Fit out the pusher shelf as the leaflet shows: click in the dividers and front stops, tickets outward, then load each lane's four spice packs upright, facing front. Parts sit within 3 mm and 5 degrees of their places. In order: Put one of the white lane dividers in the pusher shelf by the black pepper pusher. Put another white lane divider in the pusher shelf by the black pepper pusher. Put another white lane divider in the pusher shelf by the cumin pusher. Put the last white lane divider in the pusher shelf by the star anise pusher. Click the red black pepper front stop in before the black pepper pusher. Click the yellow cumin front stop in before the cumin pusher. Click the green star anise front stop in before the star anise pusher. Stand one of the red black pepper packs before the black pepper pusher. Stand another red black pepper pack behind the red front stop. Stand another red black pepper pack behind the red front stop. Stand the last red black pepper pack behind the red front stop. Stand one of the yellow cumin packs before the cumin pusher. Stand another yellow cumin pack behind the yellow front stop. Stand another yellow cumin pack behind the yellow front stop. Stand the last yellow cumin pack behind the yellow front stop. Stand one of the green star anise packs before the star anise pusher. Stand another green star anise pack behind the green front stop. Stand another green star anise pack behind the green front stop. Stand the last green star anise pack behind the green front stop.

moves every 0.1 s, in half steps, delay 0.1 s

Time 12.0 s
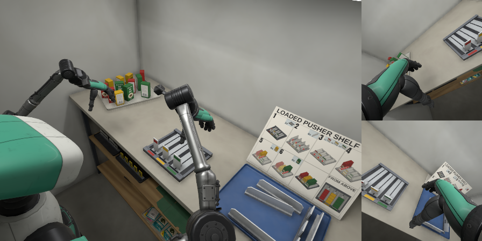C536 R519616394501600501568499573096t515488623i521606624m504606625r487607622l472604602e522614307 L416632458500600501432500427096t515512623i521394624m504394625r488393622l472396602e338638418

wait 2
R496500501501500502500
R491504502502500506500
R488506504504502512500e502502496
R482508506505502516500e502500493
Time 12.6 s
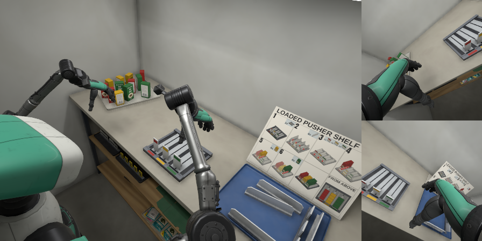C536 R517617395498600502568500573096t515488623i521606624m504606625r487607622l472604602e522614307 L416632458500600501432500427096t515512623i521394624m504394625r488393622l472396602e338638418

R476510505506502521500e502498493
R469512506508504527500e504502489 L499498498
R463512508508506531500e504504489
R458512507508506537500e504504489
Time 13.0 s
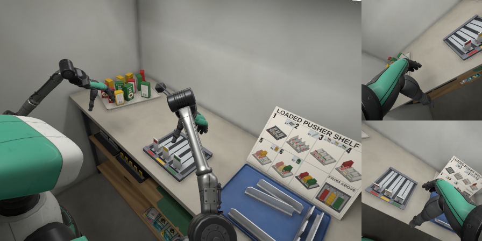C536 R511619396480598507569509571096t515488623i521606624m504606625r487607622l472604602e523614305 L416632458500600501432500427096t515512623i521394624m504394625r487393622l472396602e338638418

R454510505507508542500e506508485
R448508504506510548500e506508485
R444504502505514554500e507508482
R440496500503516560500e506502481
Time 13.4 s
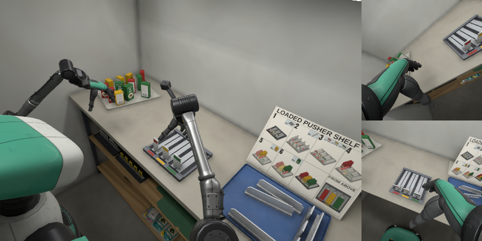C536 R499621398450586514568528568096t515488623i521606624m504606625r487607622l472604602e524616303 L416632458500600500432500427096t515512623i521394624m504394625r488393622l472396602e338638418

R438490497497518567500e506504481
R439482495494522572500e507510480
R441476494489524576500e507510480
R447468492483526580500e506506478
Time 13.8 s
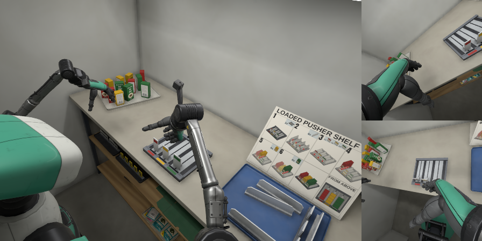C536 R484617397417552523554562557096t515488623i521606624m504606625r487607622l472604602e525617298 L416632458500600501432500427096t515512623i521394624m504394625r487393622l472396602e337637418

R452458493476528585500e505504476
R460452493470528590500e506512478
R471448492463528595500e506512475
R486446495456528598500e506508471
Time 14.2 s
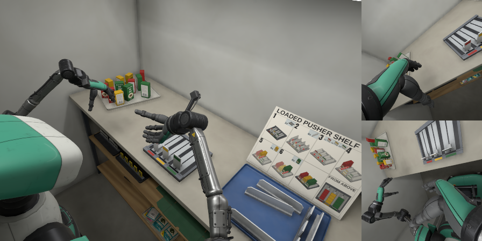C536 R474606397407498537512593534096t515488623i521606624m504606625r487607622l472604602e527618294 L416632458500600501432500427096t515512623i521394624m504394625r487393622l472396602e337637418

R499442498449526603500e504506472
R510446500443524605500e504510472
R525450504437522607500e504512472
R538458507434518609500e504512472
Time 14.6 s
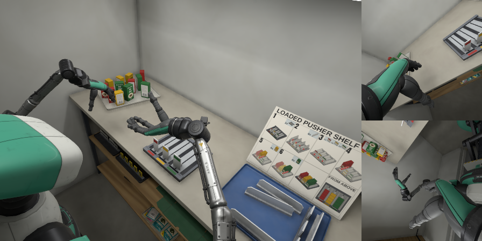C536 R475593397437456564443582501096t515488623i521606624m504606625r487607622l472604602e528620288 L416632458500600501432500427096t515512623i521394624m504394625r488393622l472396602e337637418

R546468511431512611500e502510473
R547480512430508610500e502510479
R543492518430504610500e501508482
R535510524430500607500e500504487
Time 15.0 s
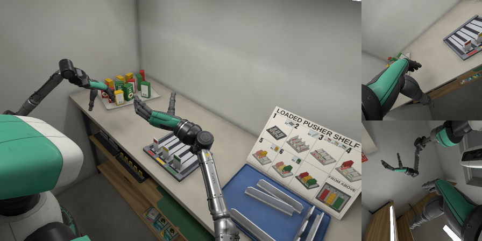C536 R487587401480464591402508482096t515488623i521606624m504606625r487607622l472604602e528621282 L416632458500600501432500427096t515512623i521394624m504394625r488393622l472396602e338637418

R527522532431500604500e499498496
R515538544430502600500e499494506
R509556556425508591500e499490518 L500500500
R508564561425518576500e498482524
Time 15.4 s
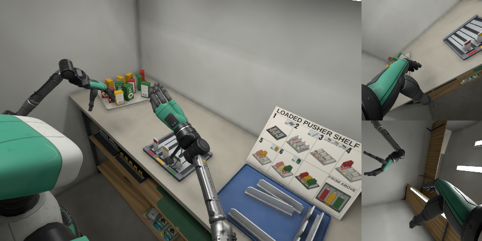C536 R492595410494508599427432501096t515488623i521606624m504606625r487607622l472604602e528621281 L416632458500600501432500427096t515512623i521394624m504394625r487393622l472396602e337637418

R516560555430526557500
R527550542440532540500
R537534530447536529500
R546524518454538525500
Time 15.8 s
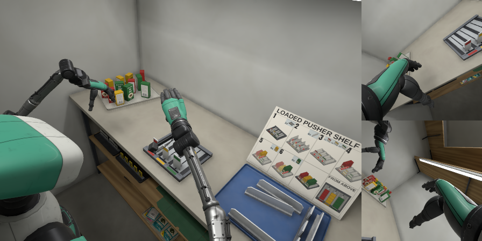C536 R497609420500553585464421550096t515488623i521606624m504606625r487607622l472604602e527617287 L416632458500600501432500427096t515512623i521394624m504394625r487393622l472396602e338638418

R550516507458540521500
R550512497460540520500
R547506490464540519500
R540506483466538518500e493482518
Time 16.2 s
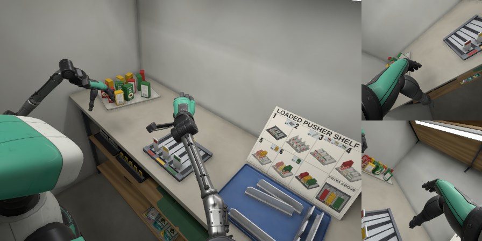C536 R508614420509578562496438578096t515488623i521606624m504606625r487607622l472604602e526614292 L416632458500600501432500427096t515512623i521394624m504394625r487393622l472396602e338638418

R535506476466536518500e493486520
R528506471469536518500e493486518
R523502468472534516500e494488515
R519502466474532515500e494488515
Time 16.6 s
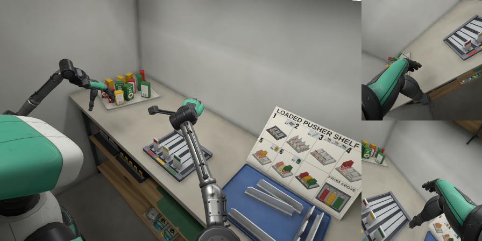C536 R515617414511591539527459587096t515488623i521606624m504606625r487607622l472604602e525610295 L416632458500600501432500427096t515512623i521394624m504394625r487393622l472396602e338638418

R515500464475530514500e492484516
R511500464477528512500e494488515
R508498464479526508500e494488512
R506498465479522508500e494490512
